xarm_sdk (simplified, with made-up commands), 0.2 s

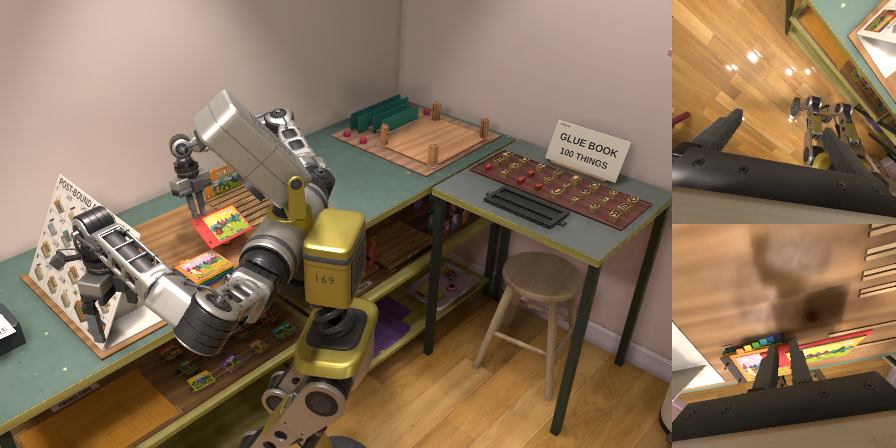R 435 -294 142, -19 10 -98, -50 -87 0, 16. L 271 378 329, 0 0 -100, 0 -100 0, 110. Base. Camera -422 1243 1185, 23 -81 -54, -96 -27 -1
right.set_servo_cartesian([435.3, -293.7, 141.9, 179.8, 12.3, -29.9])
right.set_gripper_position(126)
left.set_servo_cartesian([271.1, 378.4, 329.3, -180.0, -0.1, 0.1])
left.set_gripper_position(850)
base.move(0.0, 0.0, 0.0)

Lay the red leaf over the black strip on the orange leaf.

right.set_servo_cartesian([442.3, -248.3, 128.7, 180.1, 21.6, -29.9])
right.set_gripper_position(103)
left.set_servo_cartesian([271.1, 378.5, 329.1, -180.0, -0.1, 0.1])
